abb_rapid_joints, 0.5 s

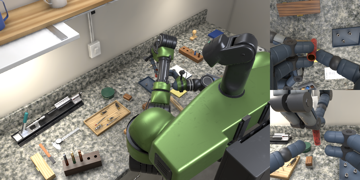R joints 25 -3 118 89 -88 25, 576 -222 244, 93 38 0, 38 -93 0, 25, tips 0 -21 129, 12 21 130, -12 21 130. L joints -43 52 73 -23 -92 -150, 606 -214 259, 0 0 -100, 100 -9 0, 1, tips 0 9 129, 12 -10 131, -12 -8 130. Torso joints 683. Base. Camera -263 502 1206, 60 -40 -70, -56 -83 -1
T_ROB_R: MoveAbsJ [25.1,-3.0,117.7,88.7,-87.6,24.6], vmax, fine, tool0;
T_ROB_R: g_MoveTo 24.9;
T_ROB_R: Set_thumb [0.0,-21.5,129.3];
T_ROB_R: Set_index [11.5,20.5,130.4];
T_ROB_R: Set_middle [-11.5,20.5,130.4];
T_ROB_L: MoveAbsJ [-43.1,52.3,73.4,-23.3,-92.2,-149.8], vmax, fine, tool0;
T_ROB_L: g_MoveTo 0.8;
T_ROB_L: Set_thumb [0.0,8.8,129.2];
T_ROB_L: Set_index [11.5,-9.9,130.7];
T_ROB_L: Set_middle [-11.5,-8.3,130.1];
Set_torso [682.7];
Set_base [0.0,0.0,0.0];

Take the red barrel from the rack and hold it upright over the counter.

T_ROB_R: MoveAbsJ [25.2,-3.0,117.7,88.8,-87.7,24.7], vmax, fine, tool0;
T_ROB_R: g_MoveTo 25.2;
T_ROB_R: Set_thumb [0.0,-21.4,129.5];
T_ROB_R: Set_index [11.5,20.8,130.5];
T_ROB_R: Set_middle [-11.5,20.8,130.5];
T_ROB_L: MoveAbsJ [-43.1,52.3,73.4,-23.4,-92.2,-149.8], vmax, fine, tool0;
T_ROB_L: g_MoveTo 0.0;
T_ROB_L: Set_thumb [0.0,5.2,127.3];
T_ROB_L: Set_index [11.5,-6.8,129.3];
T_ROB_L: Set_middle [-11.5,-5.8,128.6];
Set_base [0.0,0.7,0.0];
